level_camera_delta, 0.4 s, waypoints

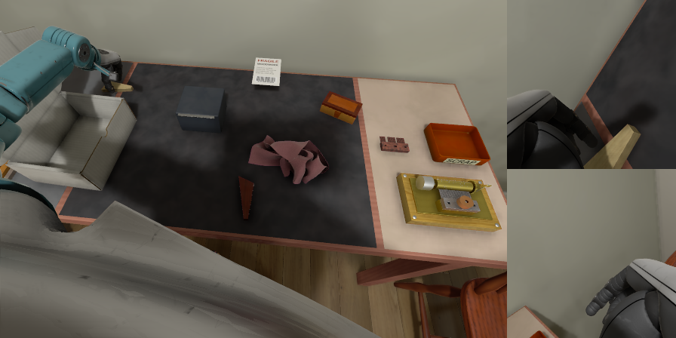R 576 322 156, -27 57 77, 94 0 33, 24, tips 15 19 124, 15 74 125, 6 44 74. L -427 522 605, -25 97 4, -13 1 -99, 23, tips 15 -20 124, 15 -73 125, 6 -44 74. Base. Head 26 60. Camera 544, 0 87 50, 100 0 0

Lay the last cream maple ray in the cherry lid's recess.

R500500500500500500499t500500500i500500500m500500499 L498508500500500500499t500499500i500502500m500500500 B500500500 E500500
